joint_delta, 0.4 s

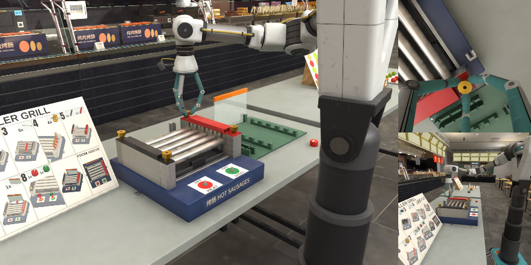R joints 52 39 -56 91 61 -97 112, 614 -264 936, 0 1 -100, 32 -95 0, 18, tips 0 -15 198, 15 4 199, -12 10 199. Torso joints 490. Base. Camera -140 641 1326, 57 -73 -37, -80 -61 -2

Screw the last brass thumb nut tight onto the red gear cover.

R500501502503502496505504t500497500i502502500m497501500 B500500500
